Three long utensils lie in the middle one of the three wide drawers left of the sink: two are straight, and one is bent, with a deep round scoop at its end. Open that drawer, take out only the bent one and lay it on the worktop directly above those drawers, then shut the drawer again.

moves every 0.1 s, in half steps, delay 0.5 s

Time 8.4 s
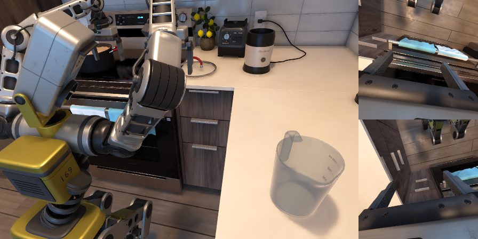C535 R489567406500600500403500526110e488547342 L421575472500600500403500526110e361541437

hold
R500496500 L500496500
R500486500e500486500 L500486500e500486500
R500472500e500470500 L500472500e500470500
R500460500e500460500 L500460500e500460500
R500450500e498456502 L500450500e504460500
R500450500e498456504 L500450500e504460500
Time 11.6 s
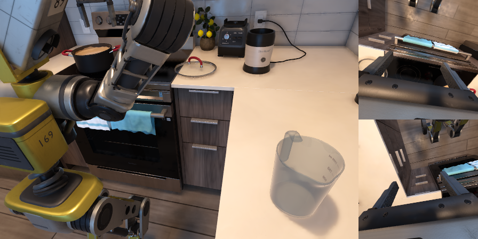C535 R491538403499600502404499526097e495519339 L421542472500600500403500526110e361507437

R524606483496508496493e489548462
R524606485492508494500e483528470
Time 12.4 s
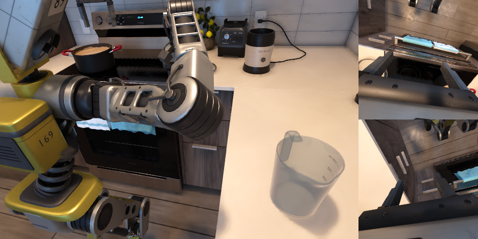C535 R501581393501600505406499533069e502549322 L421542471500600500403500526110e361507437

R524606505478510481494
R524604509475510479500
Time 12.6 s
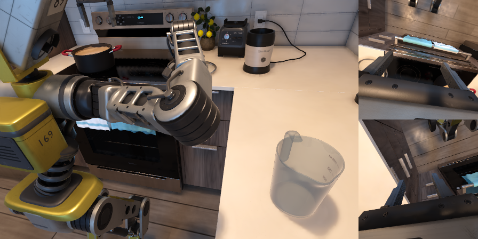C535 R504596392505600499407505537054e502549322 L421542471500600500403500526110e361506437

R524600509473510477500
R524594509473508475500
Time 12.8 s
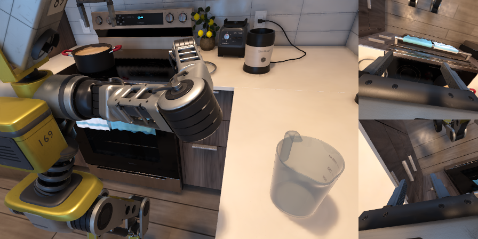C535 R506605392509599493408511538054e503548324 L421542471500600500403500526110e361506437

R522588509473508475500
R522580507471508473500
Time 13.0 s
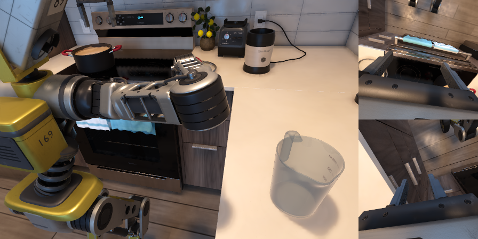C535 R508616392513598486410518540046e508548330 L421541471500600500403500526110e361506437

R522574505471508473500
R520566506473506471500
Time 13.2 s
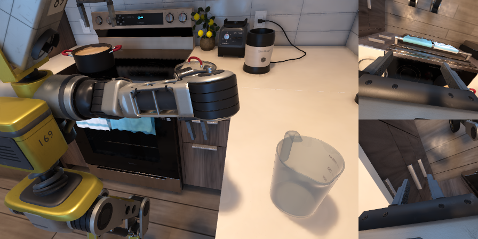C535 R511628393520595476413529541040e516553340 L421542472500600500403500526110e361506437

R518560504475506471500
R518554502475506471500e485568560
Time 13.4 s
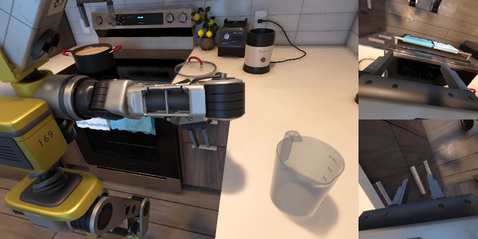C535 R514640394529588464419543540040e523567354 L421542472500600500403500526110e361506437

R518548502475506471500e488544570
R518542502477504469500e488526578
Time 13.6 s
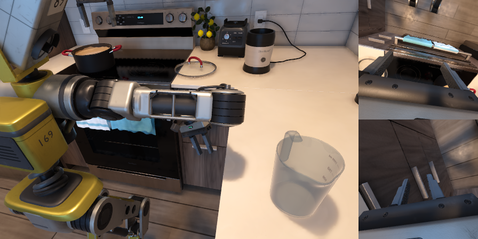C535 R516649395536581454425555537040e524579362 L421541472500600500403500526110e361506437

R518536500479504469500e484520578
R518532496479504469500e478522575
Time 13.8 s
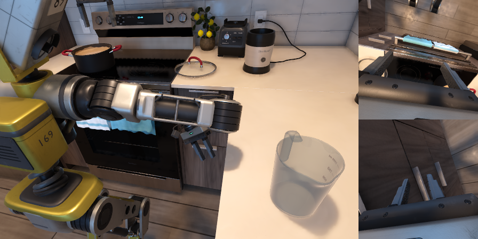C535 R518654395542574447430563534040e523584365 L421541472500600500403500526110e361506437

R518528492479502471493e474526567
R520522488483502472500e475526547
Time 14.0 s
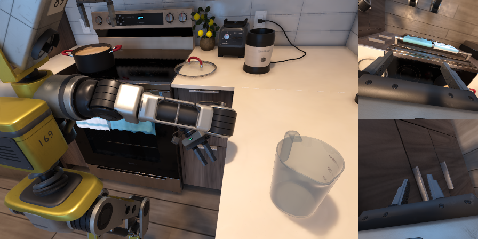C535 R520661395549561438440576527040e521594375 L421541471500600500403500526110e361507437

R523518479487502476488e481524526
R527516471492502484500e490512512
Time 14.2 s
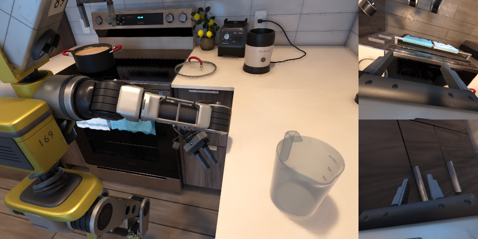C535 R522666395554549432450584521040e519596384 L421541472500600500403500526110e361507437

R529516467494500490500e496504504
R525510469
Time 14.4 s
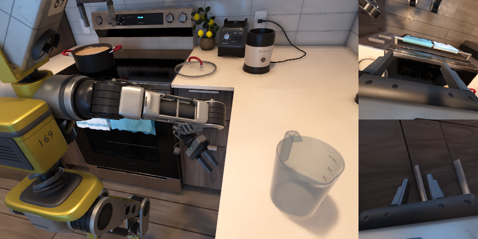C535 R524668395557540429458589517040e518597388 L421541472500600500403500526110e361507437

R519508474
R514506482
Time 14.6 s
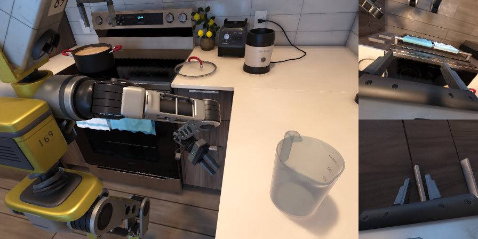C535 R526671394561529426468594511033e515600394 L421541472500600500403500526110e361507437

R508502490
hold
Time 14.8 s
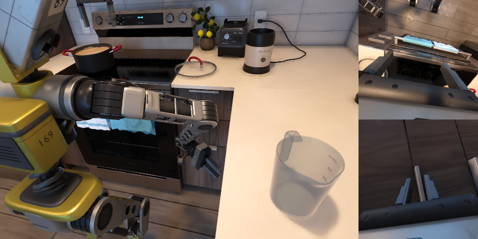C535 R530673390562521424476597507028e514602395 L421541472500600500403500526110e361507437

R500500500
hold
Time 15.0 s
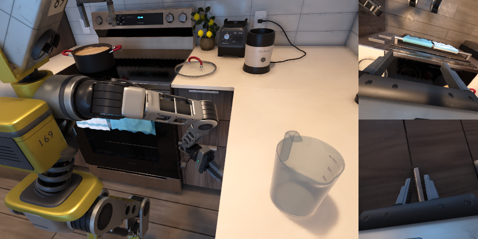C535 R532674387562520424477597506028e514602394 L421541472500600500403500526110e361507437

R500500502500500500472
hold
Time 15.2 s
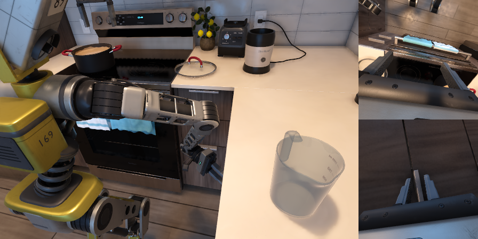C535 R534674386562520424477597506028e514602394 L421541471500600500403500526110e361507437

hold
hold
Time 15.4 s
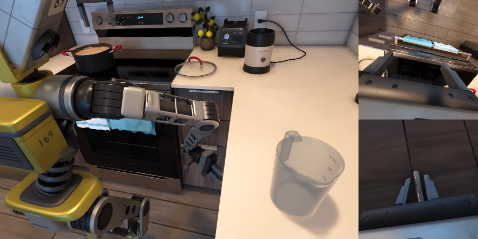C535 R534674385562520424477597506028e515601393 L421541472500600500403500526110e361507437

hold
hold
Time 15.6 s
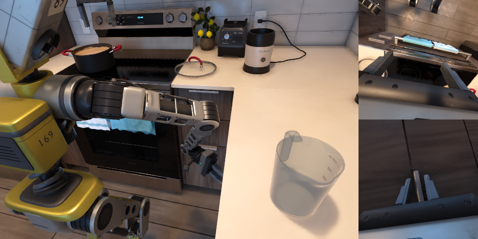C535 R534674385562520424477597506014e515601393 L421541472500600500403500526110e361507437

R496504502
R490502504
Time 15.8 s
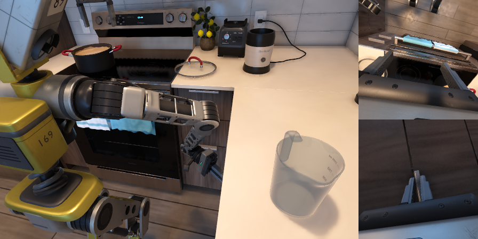C535 R534674385562519424478597506012e515601393 L421541471500600500403500526110e361507437

R474502509
R456502513
R432502520e487506530
R415504526e479504547
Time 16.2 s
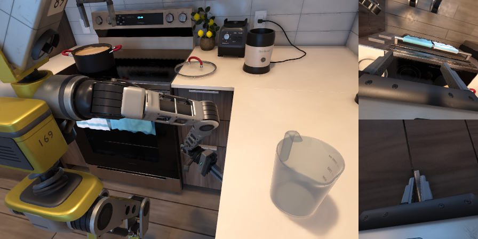C535 R534674385563519424478597506012e514602393 L421542472500600500403500526110e361507437

R405502528e471506553
R403502528e465506557
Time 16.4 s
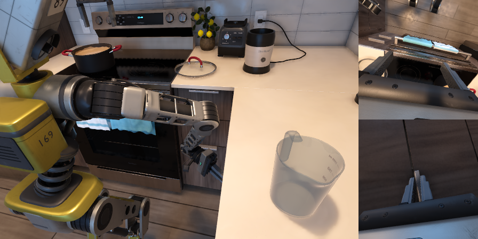C535 R533674385563518424479598506012e514602394 L421542472500600500403500526110e361507437

R401502528502500506500e461510555
R401502528e457512553
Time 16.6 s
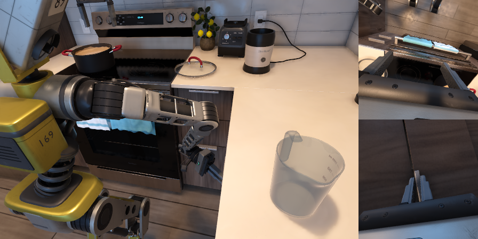C535 R531674386563518424479598506012e514603394 L421542471500600500403500526110e361507437

R401502528e453512551
R403502528e447512551
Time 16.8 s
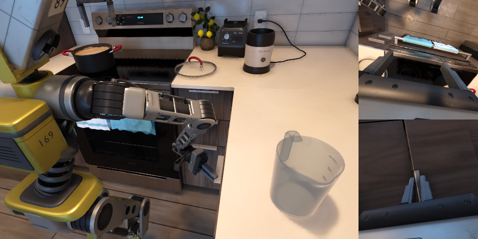C535 R522674388563518424479598506012e511604399 L421541471500600500403500526110e361507437

R403502528e443510549
R405502528e439510548
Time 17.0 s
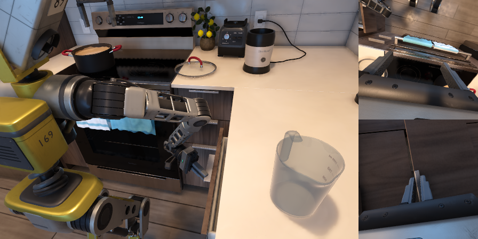C535 R510674392563518424479598506012e505605408 L421541471500600500403500526110e361507437

R405502526e435508546
R407502526e433508542
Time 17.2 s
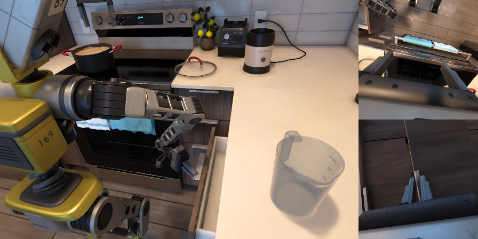C535 R502674394563518424479598506012e503606411 L421542472500600500403500526110e361507437

R411502526e435506534
R421502522e439504528
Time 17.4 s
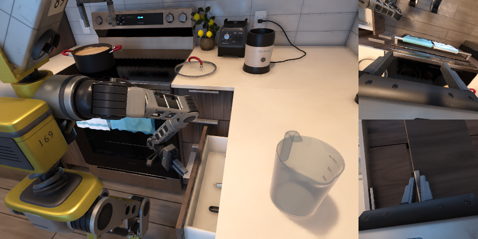C535 R490674397562518424479598506012e494609419 L421541471500600500403500526110e361507437

R438502518e451500521
R454502513e464500515
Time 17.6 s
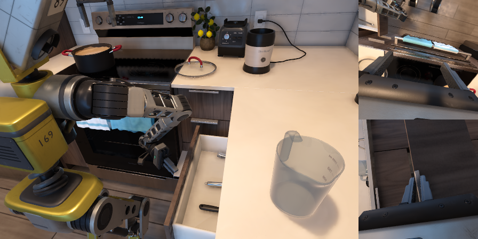C535 R480674400562518424479598506012e487610423 L421542471500600500403500526110e361507437

R470502509e478498511
R482502506
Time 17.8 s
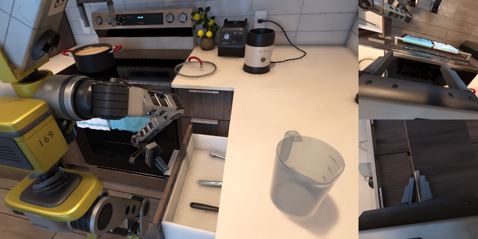C535 R470674402562518424479598506012e479611427 L421541472500600500403500526110e361507437

hold
hold
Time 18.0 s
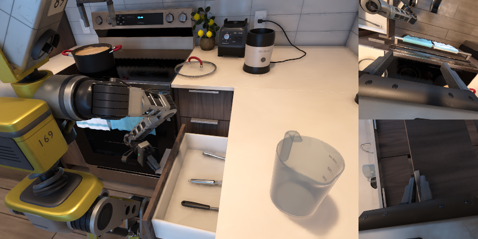C535 R464674404562518424479598506012e476611428 L421541471500600500403500526110e361507437

hold
R498502502502500504524
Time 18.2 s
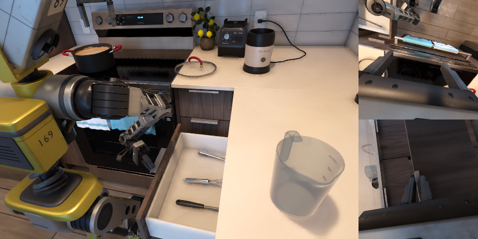C535 R459674405562518424479598506012e471612430 L421542472500600500403500526110e361507437

hold
hold
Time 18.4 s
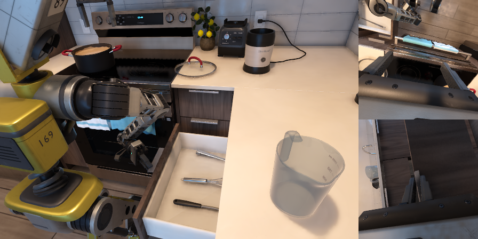C535 R457674406562518424479598506012e469612431 L421541472500600500403500526110e361507437

hold
R498500502
R494498506
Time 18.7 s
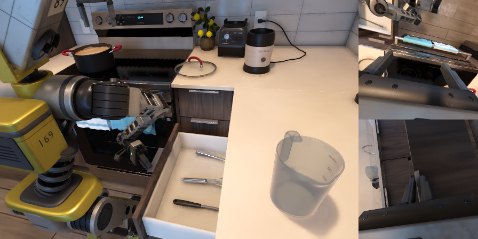C535 R457674406562518424479597506012e469612431 L421541471500600500403500526110e361507437

R484494514e482492510
R475490523502500500500e472486517
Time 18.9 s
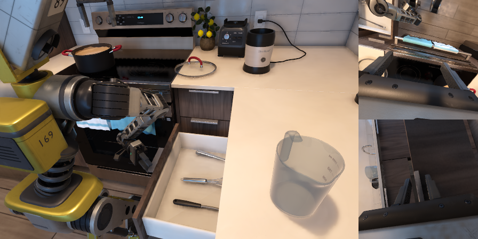C535 R456674406562519424477597506036e469612431 L421542472500600500403500526110e361507437

R473482531506502500500e476478521
R479468539512504500500
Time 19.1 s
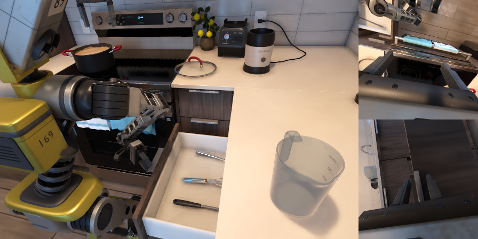C535 R456674406562520424477597507036e469612431 L421541472500600500403500526110e361507437

R493456542520506502500e517444528
R511448542528510499500e535422529
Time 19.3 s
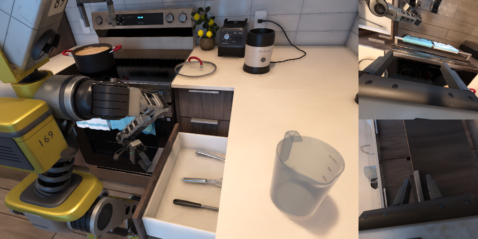C535 R455674407562520424477597507036e468611432 L421541472500600500403500526110e361507437

R527450539532512499503e551418521
R537456537532514499500e560424509
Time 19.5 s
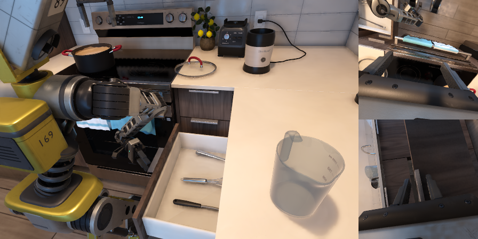C535 R453673409562521424477597507036e466610433 L421541472500600500403500526110e361507437

R547466533532514499504
R557476531534514497500
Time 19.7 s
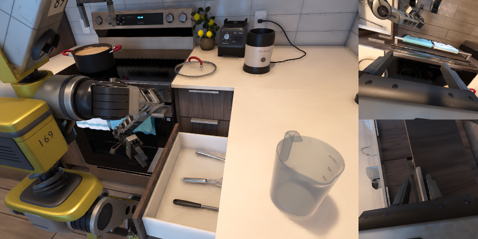C535 R450669414561525425477596514036e466603437 L421542472500600500403500526110e361507437

R565486528534514497505
R571496526532514497500
